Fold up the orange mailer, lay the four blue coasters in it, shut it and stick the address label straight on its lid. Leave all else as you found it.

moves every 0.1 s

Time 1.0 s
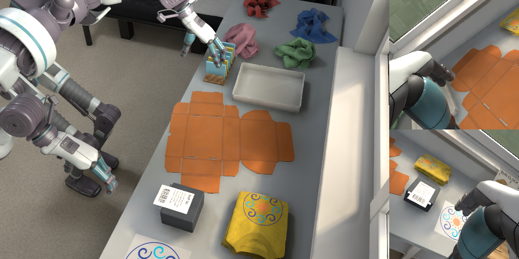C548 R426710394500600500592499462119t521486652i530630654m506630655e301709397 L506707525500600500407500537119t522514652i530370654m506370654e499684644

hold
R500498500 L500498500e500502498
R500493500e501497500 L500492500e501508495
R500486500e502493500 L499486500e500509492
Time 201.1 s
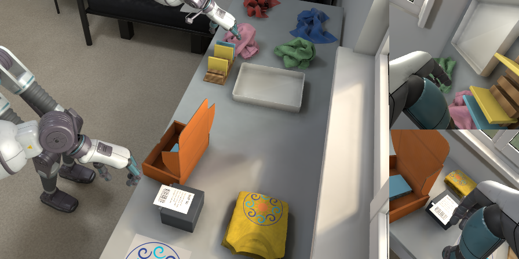C548 R444721402500600501600500497044t521526653i530590654m505591654e308669365 L535734606516588545406500535072t522505653i521379654m509446593e416698664

L503504512e501501498
Le502498500
hold
hold
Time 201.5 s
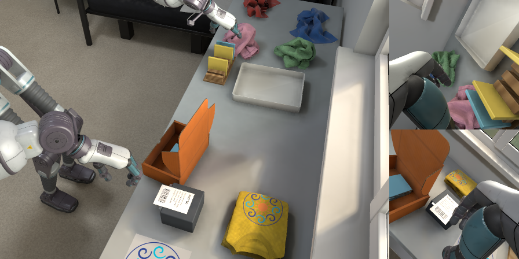C548 R444721402500600501600500497044t521526653i530590654m505591654e308669365 L535734607516587547405500532072t522505653i521379654m509446593e416698664

L501512500i501501500
L500524500
L500530500
L500526500
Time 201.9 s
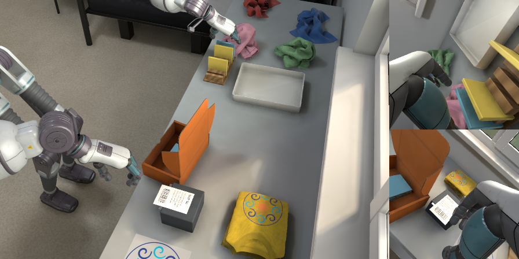C548 R444721402500600501600500497044t521526653i530590654m505591654e308669365 L535743607516587547405500532072t522505653i522380654m509446593e415701663

L500523500
L500518500
L500510500
hold
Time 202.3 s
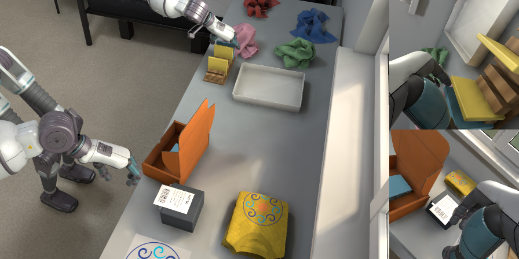C548 R444721402500600501600500497044t521526653i530590654m505591654e308669365 L535750607516587547405500532072t522505653i522380654m509446593e413704662

L500501500
hold
L500501500t500498500i500504500
L500504500t500495500i500507500
L499507500t500495500i500507500
L499506500t500495500i500507500
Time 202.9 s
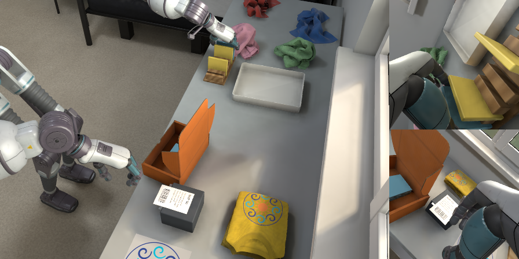C548 R444721402500600501600500497044t521526653i530590654m505591654e308669365 L535751607516587547405500532064t522500653i522386654m509446593e413705662

Lt500495500i500507500
Lt500495500i500507501
Lt500499500i500503500
Lt499493501i500508501m500500498
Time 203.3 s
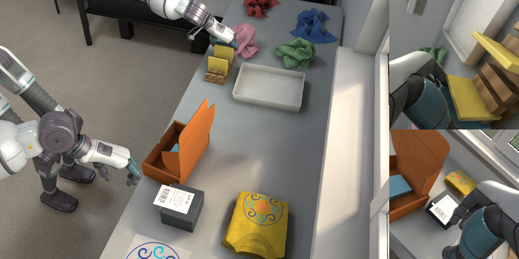C548 R444721402500600501600500497044t521526653i530590654m505591654e308669365 L535752607516587547405500532059t522498653i522391654m509446593e413705662

Lt500486501i501514500m500501496
Lt500481501i501518500
L500499500m500500496
L500494500m500500496
